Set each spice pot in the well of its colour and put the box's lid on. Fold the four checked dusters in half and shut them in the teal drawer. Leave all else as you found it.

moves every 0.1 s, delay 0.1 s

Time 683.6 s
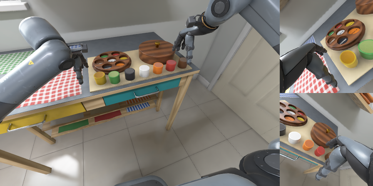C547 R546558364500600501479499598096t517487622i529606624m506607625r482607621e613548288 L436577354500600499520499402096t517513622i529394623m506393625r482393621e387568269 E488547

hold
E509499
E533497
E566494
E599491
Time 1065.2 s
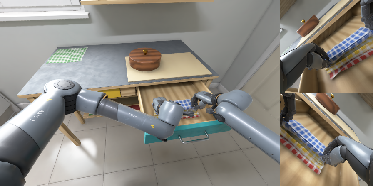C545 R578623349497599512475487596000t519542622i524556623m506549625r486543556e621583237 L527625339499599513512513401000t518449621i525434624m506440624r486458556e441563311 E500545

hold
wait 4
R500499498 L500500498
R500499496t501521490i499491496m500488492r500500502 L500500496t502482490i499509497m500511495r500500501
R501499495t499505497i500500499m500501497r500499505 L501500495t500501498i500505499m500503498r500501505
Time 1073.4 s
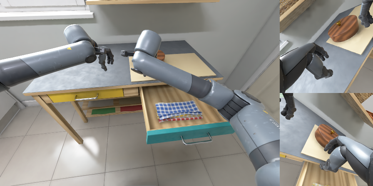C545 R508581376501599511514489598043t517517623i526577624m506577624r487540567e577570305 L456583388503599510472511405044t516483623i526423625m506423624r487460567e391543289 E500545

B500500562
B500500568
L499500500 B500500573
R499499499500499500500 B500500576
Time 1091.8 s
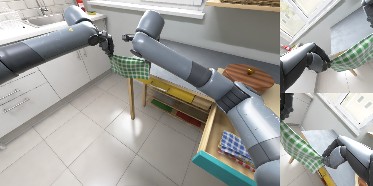C545 R510569383503599513516487598000t517532623i524549624m506545623r486543556e574564308 L460570395504599513472513405000t518459623i524444623m506449625r486457556e397541295 E500545

R501500500 L502500500 B500500467
R503499499 B500500455
B500500445
L502500501 B500500438
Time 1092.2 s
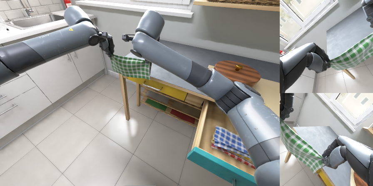C545 R511569383503599513516487598000t517532623i524549624m506545623r486543556e575564308 L460570395504599512472513405000t518459623i524444623m506449624r486457556e397541294 E500545

R501500500 B500500432
B500500427
L501499499 B500500424
B500500421
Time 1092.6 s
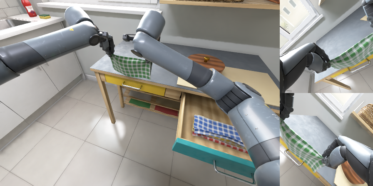C545 R511569383503599513516487598000t517532623i524549624m506545623r486543556e575564307 L460570395504599512472513405000t518459623i524444623m506449624r486457556e398541294 E500545

R501500500 B500500423
B500500426
B500500430
B500500438
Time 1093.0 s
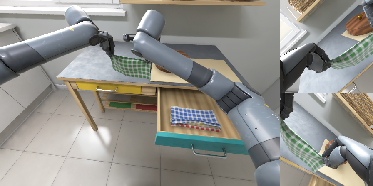C545 R511569383503599513516487598000t517532623i524548624m506545624r486543556e575564307 L461570395504599512472513405000t518459623i524444623m506449624r486457556e397541294 E500545

B500500446
R499500499 B500500457
R498499499 L498500499 B500500468
B500500480
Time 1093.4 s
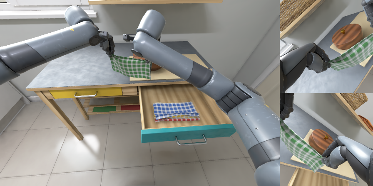C545 R511569383502599513516487598000t516532623i524548624m506545624r486543556e574564307 L461570395504599512472513405000t519459623i524444623m506450624r486457556e397541295 E500545

R498500500 L498500500 B500500491
R498500500 L497500500
hold
hold
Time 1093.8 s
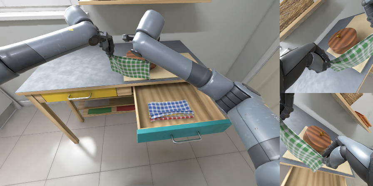C545 R510569383503599513515487598000t516532623i524548624m506545624r486543556e574564307 L460570395504599512472513405000t519459623i524443623m506450624r486457556e397541294 E500545

hold
hold
hold
R505500497500499500500 L504500496500499500500
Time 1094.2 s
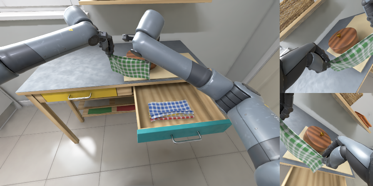C545 R510569383503599513516487598000t516532623i524548624m506545624r486543556e574564307 L460570395504599512472513405000t519459623i524443623m506450624r486457556e397541294 E500545

R511500495501498500500 L510501491501498500500
R518501492501496500500 L517501485501497500500
R523501490501495500500 L521501482501495500500
R525501490501495500500 L523502480501495500500
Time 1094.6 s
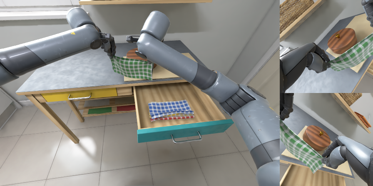C545 R515569381502599514512486598000t516532623i524548624m506545624r486543556e579566305 L464570391504599513475514404000t519459623i524443623m506450624r486457556e397541294 E500545

R525501490500495500500 L523502480501495500500
R524502490500495500500 L522502481501495500500
R524502490501495501500 L523502481501495500500
R525502491501495501500 L524503482501496500500
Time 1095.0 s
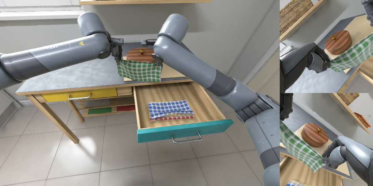C545 R525570377501599516504484599000t517532623i524548624m506545624r486543556e590569299 L473571383503599516483516403000t519459623i524443623m506450624r486457556e397542295 E500545

R527503493501495500500 L526504484501496500500
R527505495501495500500e524502480 L526505487501496500500e513500510
R527506497500495500500 L527506489501496500500e517498512
R528507500500496500500 L527507492500496500500
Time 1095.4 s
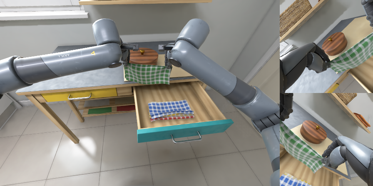C545 R537571374499598518497482598000t517532623i524548624m506545623r486543556e601571291 L484573376502598518489518402000t519459623i524443623m506450624r486457556e402542298 E500545

R529508502501497500500 L528508495501496500500
R528509504501497500500 L528509497501497500500
R528510505501497500500 L528510499501497500500
R528510505501497500500 L528510500501497500500
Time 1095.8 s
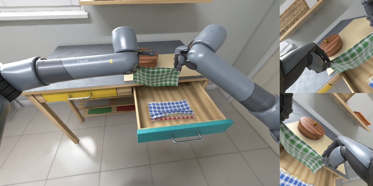C545 R549574374498598519491481598000t517532623i524548624m506545623r486543556e608573282 L496576373501598519495519402000t519459623i524443623m506450624r486457556e411544304 E500545

R528510505501497500500 L528510500501497500500
R527513505501497500500 L527513501501497500500
R525517506501498500500 L524516502501498500500e523505508
R519522506 L519522503501499500500e518506506
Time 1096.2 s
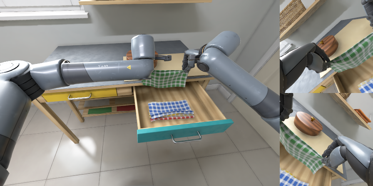C545 R561579377498598520487480597000t517532623i524548624m506545623r486543556e613574275 L508581374500598520499520402000t519459623i524443623m506450624r486457556e422547309 E500545

R513525506500499500500 L513525504501499499500
R507523505 L507523504
R503516504 L503517504
R502509501 L501510501
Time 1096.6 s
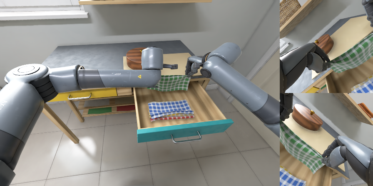C545 R567589379497598520485480597000t517532623i524548624m506545623r486543556e614577271 L515591375500598521501521402000t519459623i524443623m506450624r486457556e428550311 E500545

hold
hold
hold
R499500500
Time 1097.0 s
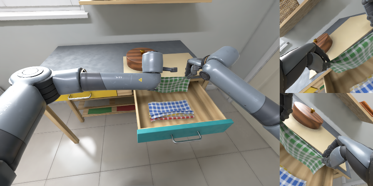C545 R568591380497598520485479597000t517532623i524548624m506545623r486543556e614578271 L515593376500598521501521402000t519459623i524443623m506450624r486457556e429552311 E500545

hold
hold
hold
hold
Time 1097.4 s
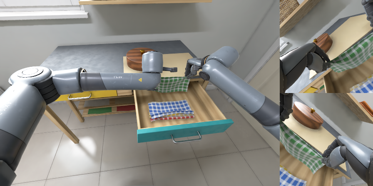C545 R567591380497598520485480597000t517532623i524548624m506545623r486543556e614578271 L515593376500598521501521402000t519459623i524443623m506450624r486457556e429552311 E500545

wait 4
L500500500
R500503500 L500502500500499500500
R500506501501499500500 L500505499
R500509502501497500500 L500509497501498500500
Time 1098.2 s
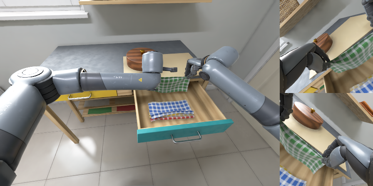C545 R567592380497598520485479597000t517532623i524548624m506545623r486543556e614578271 L515594376500598521502521402000t519459623i524443623m506450624r486457556e429552311 E500545

R500512502501497500500 L501512496501497500500
R500513502501497501500 L501513496501497501500
R500513501500497501500 L501513496501497500500
R501511497500498500500 L501512493500497500500
